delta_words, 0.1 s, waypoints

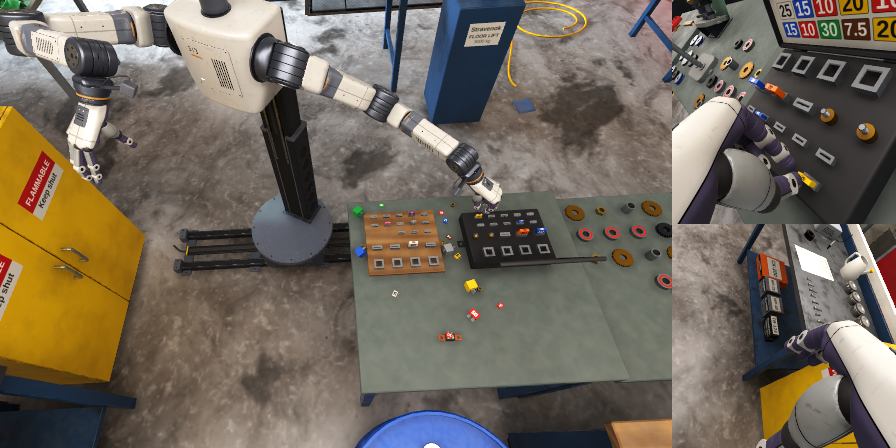R -539 639 554, 0 100 0, -46 0 -89, 96, tips 15 -12 123, 21 106 124, 4 106 125, -13 107 122, -28 104 102. L 443 1042 650, 8 100 -2, -89 8 45, 0, tips 15 -38 124, 16 -56 126, 6 -43 74, -10 -40 66, -21 -39 60. Base. Camera 2019, -3 86 50, 100 4 0

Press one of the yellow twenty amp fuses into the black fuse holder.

R right 0 L up 4 ccw 22 tipleft 4t500501501i500500500m501500500r501500500l500500500 B500500501
